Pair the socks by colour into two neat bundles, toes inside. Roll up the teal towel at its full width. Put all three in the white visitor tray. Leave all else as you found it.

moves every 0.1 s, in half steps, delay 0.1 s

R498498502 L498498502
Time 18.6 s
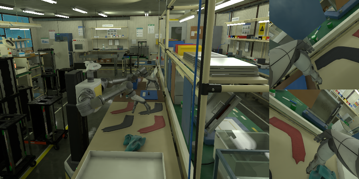C515 R510643616500600500599500485104t509490633i525612635m507613635r489613631e414617576 L543640766500600500401500514104t509510633i525388635m506387635r489387631e485628844

R498492502 L498492500
R498478502e506484501 L498478500e502484498
R498462500e504466501 L498464500e502466498
R496454501e504460501 L498454502e502460498
R496460503e506468501 L496460503e502466498
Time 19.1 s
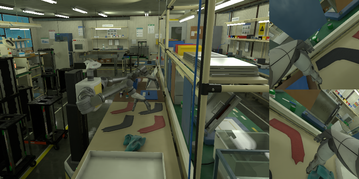C515 R510638616500600500599500485104t509490633i525612635m507613635r489613631e414613576 L544634766500600500401500514104t509510633i525388635m506387635r489387631e485624844

R498472502e506474499 L498472502e500474500
hold
hold
hold
hold
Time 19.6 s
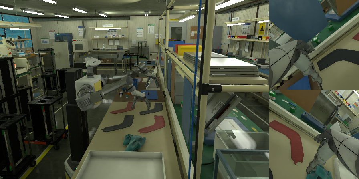C515 R510633616500600500599500485104t509490633i525612635m507613635r489613631e414607576 L544630766500600500401500514104t509510633i525388635m506387635r489387631e485618844

hold
R498498502
R497498510504500499500
R497500525514502500500
R496502541524504501500e504504501
R494502559535508501500e504502501
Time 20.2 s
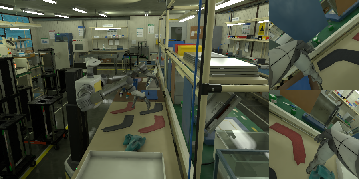C515 R510634621500600510599502484104t509490633i525612635m507613635r489613631e414608576 L544630766500600500401500514104t509510633i525388635m506387635r489387631e485619844

R491498576547512503500e504502501
R489494591560514508500e504510499
R486488599568518512500e504512499
R483478607579524519500e506512501
R483462609589530528500e504512499
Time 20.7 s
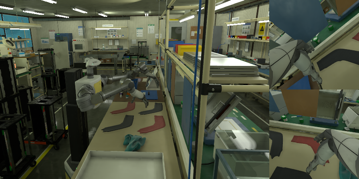C515 R508632643498585553596517476104t509490633i525612635m507613635r489613631e414609576 L543630766500600500401500514104t509510633i525388635m506387635r489387631e485619844

R485448605598536538500e504514499
R491434594606540549500e504514499
R501424579612544563500e506520499
R516420558618548576500e508520501
R535426535622552590500e510524501
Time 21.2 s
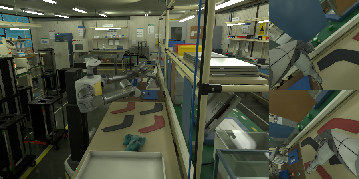C515 R508611670511500599561579493104t509490633i525612635m507613635r489613631e415612576 L543630766500600500401500514104t509510633i525388635m506387635r489387631e485619844

R559438514626554601500e516526502
R576462495627552609500e525532505
R592496483628552615500e535540507
R600538476625554622500e544542512
R598578476619556628500
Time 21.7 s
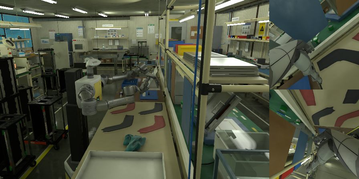C515 R529602667574454550498572569104t509490633i525612635m507613635r489613631e420617577 L543630766500600500401500514104t509510633i525388635m506387635r489387631e485619844

R583606486611556627500
R559620500600556621500e558534526
R534618513589554614500e559530528
R509606523578554606500e557526530
R492588531567552598500
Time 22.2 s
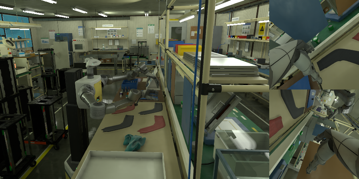C515 R546633663593537494513484598104t509490633i525612635m507613635r489613631e433626582 L544630766500600500401500514104t509510633i525388635m506387635r489387631e485619844

R479566535557550587500
R467552539548546578500
R461538538538544569500e547510532
R457530537529540561500e543510530
R456522533522534551500e538506529
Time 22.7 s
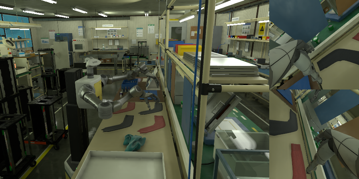C515 R536652673536593496571475566104t509490633i525612635m507613635r489613631e447629591 L544630766500600500401500514104t509510633i525388635m506387635r489387631e485619844

R458514528516530544500e532500524
R461512524511524537500e527502522
R468508519506518529500e523502519
R476504514505514521500
R485502506502508514500
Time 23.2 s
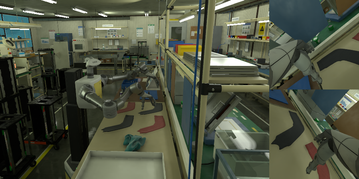C515 R527655679507600501587493548104t509490633i525612635m507613635r489613631e452629595 L544630766500600500401500514104t509510633i525388635m506387635r489387631e485618844

R490500503
hold
R498498500
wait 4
R496496499
hold
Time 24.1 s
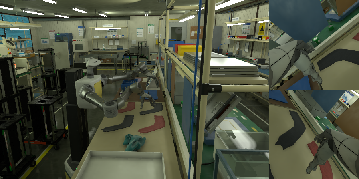C515 R525656680503600502589497546104t509490633i525612635m507613635r489613631e453629596 L544630766500600500401500514104t509510633i525388635m506387635r489387631e485618844

hold
hold
R498500500t500502501i500498501m500498500r500498500 L499508492500516500500t500498501i500502501m500502500r500502500
R498502500t501506501i500494501m500494500r500494500 L500520486500530498500t501494501i500506501m500506500r500506500
Rt501509500i500491500m500491500r500491500 L500526486498538498500t501491501i500509501m500509500r500509500
R498502500t502510500i500492499m500489500r500489500 L500524486498538498500t502490500i500508499m500511500r500511500
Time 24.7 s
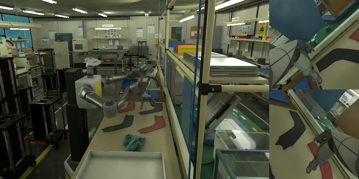C515 R525656680503600502589496546101t509492634i525609636m506611635r489611631e453629596 L544632765500600500403500524101t509508634i525391636m506390635r489389631e485620844

R498504500t502510500m500489500r500489500 L500524484498538500500t502490500i500503498m500511500r500511500
R498504500t502510500i500495499m500489500r500489500 L500524484500538500500t502491500m500511500r500511500
R498504500500502500500t502510500i500493500m500489500r500490500 L500526484500538498500t502491500i500503499m500510500r500510500
R498502500t501504500m500495500r500495500 L502524484498538498500t501496500i500507500m500505500r500505500
R498502500t501504500i500494500m500496500r500497500 L502524484498538498500t501497500i500510500m500504500r500504500
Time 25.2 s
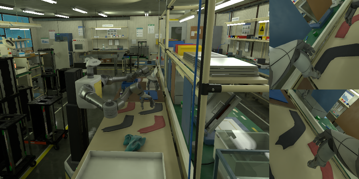C515 R525657680503600502589497546068t512510634i525596635m506592635r489592631e453630596 L544640760501600499419501559070t512491634i525402635m506408635r489408631e483627846

R498502500t500500501i500499500m500499500 L500524484498538498500t500497500i500504500
R498504500t500507500i500497500m500498500 L500524484498538500500i500504500r500501500
R498504500t500501500m500499500r500499500 L500524484498538500500t500494500m500502500
Rt500503500i500497500m500499500 L502524484500538500500t500500499i500501500m501500500
R498502498t500498500 L500526486500538498500t500501500i500501500m500499500
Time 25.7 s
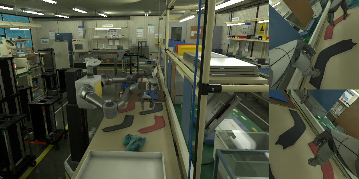C515 R525658680503600501589497545060t513514634i525591635m506589635r489591631e453631596 L545647756501600498444502583060t513486634i525410636m506411635r489410631e484631844

R498502498 L500524484498538498500m500499500
R498502500 L500524484498538500500
R498502500m500501500 L502524484500538500500
R498502500 L502524484500538498500
R498502500 L500524484500538498500
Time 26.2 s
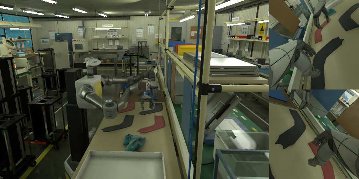C515 R525659680503600501589497545061t512512634i525590635m506589635r489590631e453631596 L546653752500600497473503596062t512488634i524410636m507410635r489410631e487634840

R498502500 L500524484500538500500
R498504500 L502524484500538500500
L500522486498534498500
L499514490498522498500
L497504496500508500500
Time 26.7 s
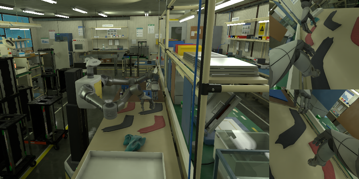C515 R526660680503600501589497545061t512512634i525590635m506590635r489590631e453632596 L546660748500600496506504600062t512488634i524410636m507410635r489410631e491637832

R496498501
hold
hold
hold
L498496502
hold
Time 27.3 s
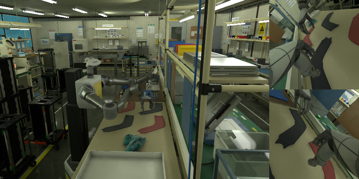C515 R525661680503600502589497545061t512512634i525590635m506590635r489590631e453632596 L546660747500600496510504599062t512488634i524410636m507410635r489410631e491637831

hold
hold
B500497500
B499489502
B498478504
B497466506
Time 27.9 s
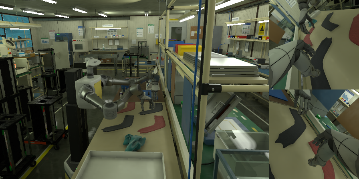C515 R525660677503600501589497546061t512512634i525590635m506590635r489590631e453632592 L545661745499600496509504599062t512488634i524410636m507410635r489410631e490637827

B496455508
B495446510
B495440511
B494435511
B494432512
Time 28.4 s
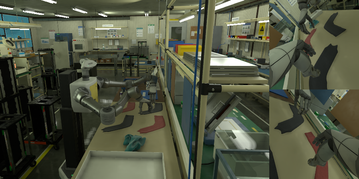C515 R520660654503600502587497549061t512512634i525590635m506590635r489590631e451632567 L538660723500600496506504600062t512488634i524410636m507410635r489410631e480637804

B494432512
B495434512
B495438510
B495444510
B496453508
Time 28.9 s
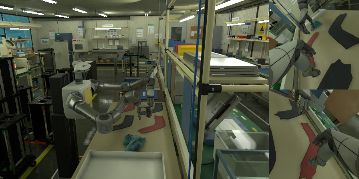C515 R516661629503600502585497552061t512512634i525590635m506590635r489590631e451632543 L532660699500600496502504600062t512488634i524410636m507410635r489410631e472637780

B497463506
B498475504
B498487503
hold
hold
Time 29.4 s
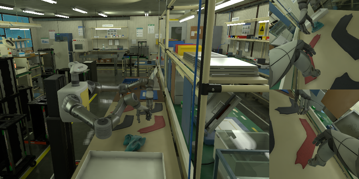C515 R515661618503600502584497554061t512512634i525590635m506590635r489590631e451632528 L529660687500600496500504600062t512488634i524410636m507410635r489410631e466637765

hold
hold
hold
hold
hold
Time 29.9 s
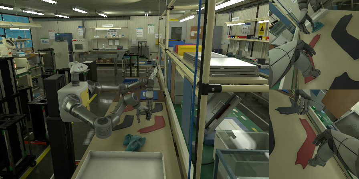C515 R515661618503600502584497554061t512512634i525590635m506590635r489590631e450632528 L529660688500600496500504600062t512488634i524410636m507410635r489410631e466637765

R498502500 L502502500
R498520498t501503500i500496500m500496500r500496500 L530520496t501496500i500504500m500504500r500504500
R498542498t501507500i500493500m500493500r500493500 L559542491t501493500i500507500m500507500r500507500
R500554498t502510500i500490500m500490500r500490500 L577554491t502490500i500510500m500510500r500510500
R500554498t500503500i500498500m500499500r500494500 L577556491t500497500i500502500m500501500r500506500
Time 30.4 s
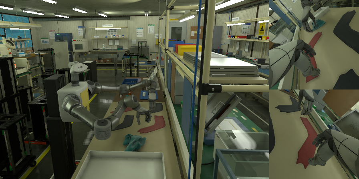C515 R515666618503600502584497554052t513517634i525585635m506585635r489585631e450635527 L537666687499600496500504600052t513484634i524415636m507415635r489415631e469638761

R498550498t501513498i500493499m500496499r500495500 L570552492t501486498i500507499m500504499r500506500
R496548499t500501500i500498500m500498500r500499500 L562548493t500500499i500502500m500502500r500501500
R498542498t500503500i500496500m500495500r500498500 L544542494t500498500i500504500m500505500r500502500
R498536498t500503500i500498500m500499500 L524536497t500496500i500503500m500502500
R498532500t501517497i499491499m500496499 L508532499t501482497i499510498m500504499
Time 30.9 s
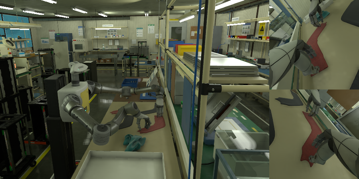C515 R515679618503600502584497554039t514524634i525578635m506579635r489579631e447643528 L553679685499600496501504600040t514477633i524422635m507421635r489421631e476640745

R498528500t500501500i500499500m500499500 L500528502t500500501i501500500m500501500
R498516500t499495501i500502501 L496518501t499506501
R498514500t498488502i501505501 Lt498512502i501494501
Rt498487502i501504501 Lt498513502i500496501
Rt497486502i501504500 Lt498514502i500496501m500499501
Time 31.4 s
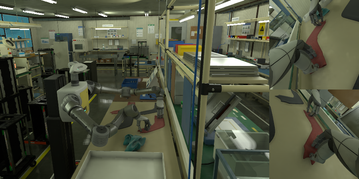C515 R515682617504600502584496554028t516532633i524576635m506578635r489579631e446646528 L553682684501600496501504600029t516469632i525424635m507423635r489421631e477641743

Rt497485502 L499516504t497515503
Rt497485502i501504500m500500501 Lt497515503
Rt497484502 Lt497515502
Rt497483502i500502501 Lt497516502
Rt497484502 Lt497516501
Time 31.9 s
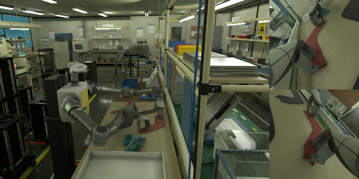C515 R515682618503600502584496554036t515527633i526580635m506577636r489579631e446646528 L553682684501600496500504600035t515473634i525421636m507422636r489421631e477641743

R500514500t499496501i499497500m500496500r500496500 L499516504t500502501i500504500m500504500r500504500
R500512502t500501501i500494500m500494500r500495500 L498514502t500498501i500506500m500506500r500505500
R502510502i500494500r500495500 L498512498i500507500r500505500
R502508502502498498500t500503501i500494500m500494500r500495500 L499510496t501497500i500507499m500506499r500505500
R505508503t501504500i500494500m500494500r500495500 L499510494496500501500t501495500i500507500m500506500r500505500
R505506503502500498500t501506500i500494500m500494500r500495500 L497508494t501494500i500506500m500506500r500505500
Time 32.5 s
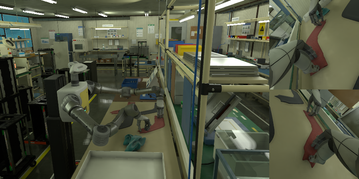C515 R515682618503600502584497554032t514524634i525573636m506572636r489573631e447646528 L554681684501600497500503600029t515473635i525429636m507428636r489427631e477641743

R505506503t500502500i500494500m500494500r500495500 L497508494t500499500i500505500m500505500r500505500
R503506504504500497500i500493500m500494500r500495500 L497508492496500503500i500507500m500506500r500505500
R503506504i500493500m500494500r500495500 L497508492i500506500m500506500r500505500
R505506503502500498500i500493499m500494499r500495500 L497508492494500501500i500506500m500506500r500505500
R505508503501500496500i500493499m500494499r500495500 L497508494i500507499m500506499r500505500
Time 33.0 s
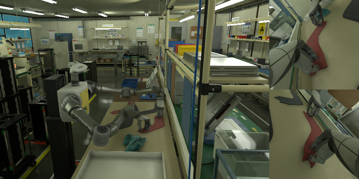C515 R516681619504600503584495554022t514525635i525564636m506562636r489565631e447646529 L554681683500600496500504600020t515473635i525438636m507437636r489435631e477641742

R505508503503500495500i500494500m500494500r500495500 L497508494494500501500i500507500m500506500r500505500
R502508502503500495500i500495500m500495500r500495500 L497510494494502501500i500506500m500506500r500505500
R504508501503500495500i500495500m500495500r500495500 L499510494494502501500i500506499m500505500r500505500
R505508503503500495500t501507499i500498499m500499499r500494500 L499510494494500501500t501495499i499502499m500501499r500506500
R505508503503500495500t502520496i498493497m500496498r500494500 Lt502482496i498507497m499504498r500506500
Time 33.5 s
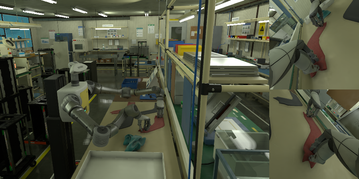C515 R518681620507600504584492554013t514524635i525554636m506553636r489557632e447648529 L554681681501600492501508600010t515473635i525448635m507446636r489444632e477642742

Rt504532491i496487494m499493496 L498508498496500501500t503470491i496512495m499507496
R498502500t504535486i496484492m499491495 L496504499496500501500t504465487i496514493m499510495
R494486501503500495500t503529488i496484493m499492496 L492490499494500501500t504468487
R490466501505500493500t503529488i497483492m500492496 L488468500490500501500t503469487i497517491m500506497
R484442500506500489500t503528488i496482492 L484442500488500500500t503469487m500507497e497486519
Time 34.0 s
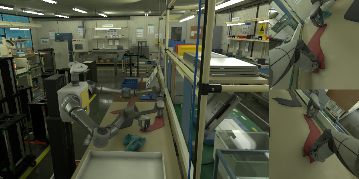C515 R518680620510599507583488554000t517539633i525552635m505550633r489551632e446648528 L553680680500599488500512599000t517462633i524451634m506451633r489449632e476643744

R478424501506500489500t503529487i494481491m500491496 L478424501488500500500t503469487i495516492m500508497e494480525
R474416502506500489500t503529487 L472414502488500500500t503469486e494478527
R472410502507500491500t503531487 L470410502486500500500t504469486e495480525
R470408502507500491500t503531486m497491495 L468408503488500500500t504468486e495476525
R468404503507500491500t503531486 L468406501488500502500t504468486
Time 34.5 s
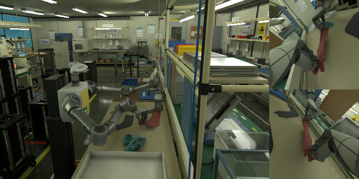C515 R513662620518598512582478553000t517539633i525551635m508550635r489551632e444642525 L548662680501598479500521598000t517462633i525451634m508451634r489449632e474639751

R474426502503500493500t503531486 L474424500490500501500t504468486
R486462500501500496500t503531486 L486462500t504468486
Rt503531487 Lt504468486
Rt503531487 Lt504468486
Rt503531486 Lt504468486
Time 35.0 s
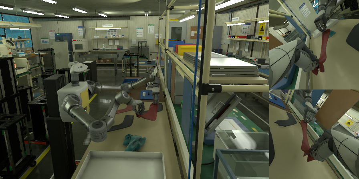C515 R509648621524596515581472552000t517539633i525551635m507551635r489551632e444635522 L543648680500596473500527596000t517462634i525451634m508451634r489449632e473635755

Rt503531486 Lt504468486
Rt503531486 Lt504468486
Rt503531486 L496498501t504468486
R498500500t503531486 Lt504468486
Rt503531486 Lt504468485
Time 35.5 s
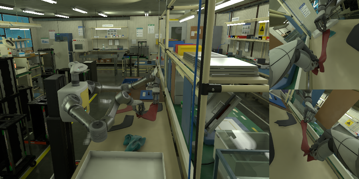C515 R509648621524596515581472552000t517540633i526551635m507551635r489551632e444635522 L543648680500596473500527596000t517462634i525450634m508450634r489449632e473635755

Rt503531486 Lt504468485
Rt503531486 Lt504468485
Rt503531486 Lt504468485
Rt503531486 Lt504468485 B498504500
Rt503531486 Lt504468485 B495510500
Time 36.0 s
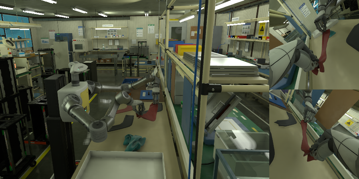C515 R509648621524596515581472552000t517540633i526551635m507551635r489551632e444635522 L543648680500596473500527596000t517461634i525450634m508450634r489449632e473635755

Rt503531486 Lt504468485 B492519500
Rt503531486 L495498507t504468485 B488526500
Rt503531486 Lt504468485 B485534500
Rt503531486 Lt504468485 B482540500
Rt503531486 Lt504468485 B479547500
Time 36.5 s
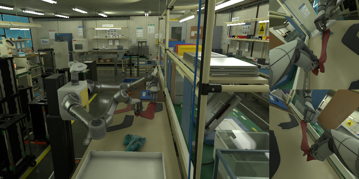C515 R505648631523596515581472552000t517540633i526551635m507551635r489551632e440635533 L539648690500596473500527596000t517461634i525450634m508450634r489449632e469635766

Rt503531486 Lt504468485 B476552500
Rt503531486 Lt504468485 B474556500
Rt503531486 Lt504468485 B472560500
Rt503531486 Lt504468485 B471563500
Rt503531486 Lt504468485 B470566500
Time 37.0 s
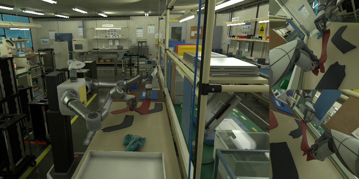C515 R492648663524596515581472552000t517540633i526551635m507551635r489551632e426635568 L526648722500596473500527596000t517461634i525450634m508450634r489449632e455635800

Rt503531486 Lt504468485 B470567500
Rt503531486 Lt504468485 B469568500
Rt503531486 Lt504468485 B469568500
Rt503531486 Lt504468485 B470566500
Rt503531486 Lt504468485 B471563500
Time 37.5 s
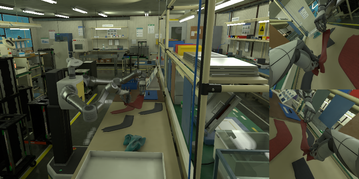C515 R478648698524596515581472552000t517540633i526551635m507551635r489551632e412635603 L512648758500596473500527596000t517461634i525450634m508450634r489449632e441635836

Rt503531486 Lt504468485 B473560500
Rt503531486 Lt504468485 B475556500
Rt503531486 Lt504468485 B477551500
Rt503531486 Lt504468485 B479545500
Rt503531486 Lt504468485 B482539500
